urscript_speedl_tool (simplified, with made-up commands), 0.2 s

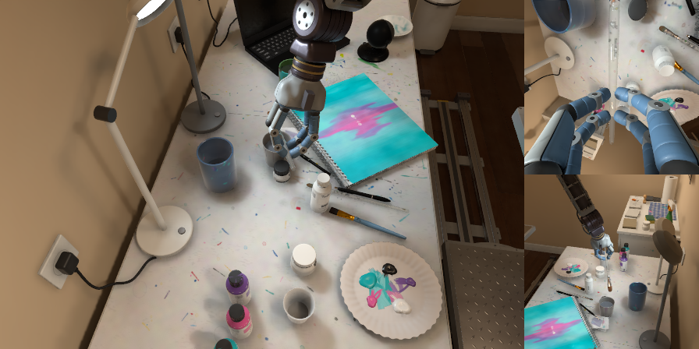R 30 583 498, -24 90 -36, 95 29 9, 4, tips 18 -8 147, 18 12 147, -18 10 146, -18 -9 146. Base. Camera 833, -3 81 59, 100 3 0

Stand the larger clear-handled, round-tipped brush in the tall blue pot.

speedl(in_tool([0.005, -0.141, -0.032, 0.32, -0.36, 0.54]), a=5)
rq_move(255)
set_thumb([0.000, 0.000, 0.000])
set_index([0.000, 0.000, 0.000])
set_middle([0.000, 0.000, 0.000])
set_ring([0.000, 0.000, 0.000])
set_base([0.000, 0.000, 0.00])
